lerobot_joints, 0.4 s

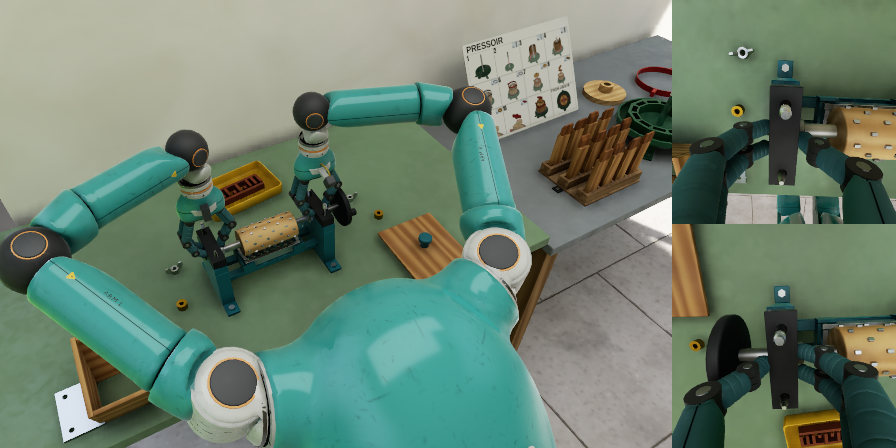R joints 132 62 -80 104 108 -92 -19, 489 -108 139, 0 0 -100, 0 100 0, 22, tips 0 -20 145, 12 19 147, -12 19 146. L joints 137 67 -88 106 -69 88 -24, 491 134 138, 0 0 -100, -2 -100 0, 22, tips 0 20 145, 12 -20 147, -12 -19 146. Torso joints 331. Base. Camera -283 274 921, 62 -35 -70, -49 -87 -1
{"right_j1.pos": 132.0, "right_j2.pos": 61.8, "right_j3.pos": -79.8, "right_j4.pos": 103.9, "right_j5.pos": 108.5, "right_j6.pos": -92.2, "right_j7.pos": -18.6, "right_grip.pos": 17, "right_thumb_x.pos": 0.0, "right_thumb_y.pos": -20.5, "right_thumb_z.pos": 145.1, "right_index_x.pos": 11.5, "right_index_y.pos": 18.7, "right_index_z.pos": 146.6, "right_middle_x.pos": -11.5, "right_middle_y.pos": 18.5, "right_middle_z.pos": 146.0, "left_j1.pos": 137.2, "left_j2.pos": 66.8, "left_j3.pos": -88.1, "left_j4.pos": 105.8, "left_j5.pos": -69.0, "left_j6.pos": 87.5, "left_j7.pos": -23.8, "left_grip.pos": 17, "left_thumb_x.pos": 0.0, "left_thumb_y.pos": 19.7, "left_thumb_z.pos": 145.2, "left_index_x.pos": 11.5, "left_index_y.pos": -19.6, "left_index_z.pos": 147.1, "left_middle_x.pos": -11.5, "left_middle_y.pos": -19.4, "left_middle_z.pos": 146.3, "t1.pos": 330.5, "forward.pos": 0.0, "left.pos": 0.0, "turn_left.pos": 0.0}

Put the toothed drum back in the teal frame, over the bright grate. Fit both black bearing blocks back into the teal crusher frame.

{"right_j1.pos": 132.6, "right_j2.pos": 61.7, "right_j3.pos": -79.4, "right_j4.pos": 103.4, "right_j5.pos": 109.0, "right_j6.pos": -93.0, "right_j7.pos": -18.7, "right_grip.pos": 22, "right_thumb_x.pos": 0.0, "right_thumb_y.pos": -23.9, "right_thumb_z.pos": 145.3, "right_index_x.pos": 11.5, "right_index_y.pos": 22.3, "right_index_z.pos": 146.9, "right_middle_x.pos": -11.5, "right_middle_y.pos": 22.3, "right_middle_z.pos": 146.2, "left_j1.pos": 137.7, "left_j2.pos": 66.8, "left_j3.pos": -87.8, "left_j4.pos": 105.4, "left_j5.pos": -68.5, "left_j6.pos": 88.4, "left_j7.pos": -24.0, "left_grip.pos": 22, "left_thumb_x.pos": 0.0, "left_thumb_y.pos": 23.3, "left_thumb_z.pos": 145.5, "left_index_x.pos": 11.5, "left_index_y.pos": -22.9, "left_index_z.pos": 147.2, "left_middle_x.pos": -11.5, "left_middle_y.pos": -22.8, "left_middle_z.pos": 146.5, "t1.pos": 330.5, "forward.pos": 0.0, "left.pos": 0.0, "turn_left.pos": 0.0}
